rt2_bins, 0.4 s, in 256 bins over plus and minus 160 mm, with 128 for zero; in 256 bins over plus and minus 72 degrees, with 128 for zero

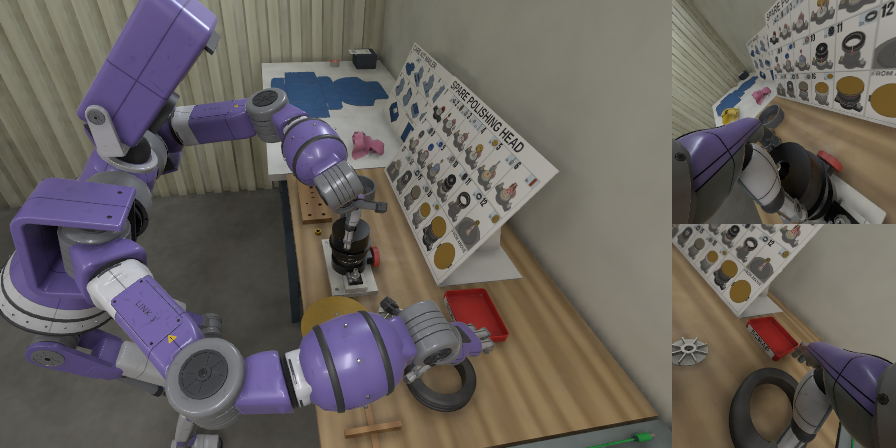R 647 -366 55, -1 3 -100, 94 34 0, 96, tips 15 -35 108, 21 128 108, 4 129 110, -12 129 106. L 533 -56 121, 0 0 -100, -37 -93 0, 80, tips 16 0 125, 21 -95 126, 4 -95 126, -13 -90 121. Base. Camera 369 -699 703, 15 75 -65, 98 -17 3

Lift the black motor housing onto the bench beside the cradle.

0 128 128 128 128 128 128 0 128 128 128 128 128 128 128 128 128 128 128 128 128 128 153 128 128 103 82 128 128 128 128 128 128 128 128 128 128 128 128 128 128 128
